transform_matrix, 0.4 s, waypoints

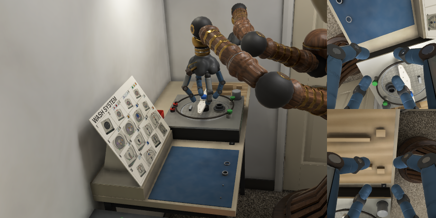R 463 -400 1049, 0 0 -100, -64 77 0, 68, tips 0 -44 178, 44 0 178, 0 44 179, -44 0 179. L 615 193 1107, 1 -1 -100, 94 35 0, 70, tips 0 45 179, 45 0 179, -1 -45 179, -45 0 179. Camera 507 1494 1679, 19 -88 -43, -98 -17 -10
right matrix: -0.772 -0.636 0.004 0.463 -0.636 0.772 0.002 -0.400 -0.004 -0.001 -1.000 1.049; gripper: 0.068; thumb: 0.000 -0.044 0.178; index: 0.044 0.000 0.178; middle: 0.000 0.044 0.179; ring: -0.044 0.000 0.179
left matrix: -0.348 0.937 0.008 0.615 0.937 0.349 -0.007 0.193 -0.009 0.005 -1.000 1.107; gripper: 0.070; thumb: 0.000 0.045 0.179; index: 0.045 0.000 0.179; middle: -0.001 -0.045 0.179; ring: -0.045 0.000 0.179

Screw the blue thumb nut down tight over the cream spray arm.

right matrix: -0.772 -0.636 0.004 0.463 -0.636 0.772 0.000 -0.400 -0.004 -0.002 -1.000 1.049; middle: 0.000 0.043 0.178
left matrix: -0.567 0.824 -0.001 0.609 0.824 0.567 -0.002 0.258 -0.002 -0.002 -1.000 1.119; ring: -0.045 0.000 0.178
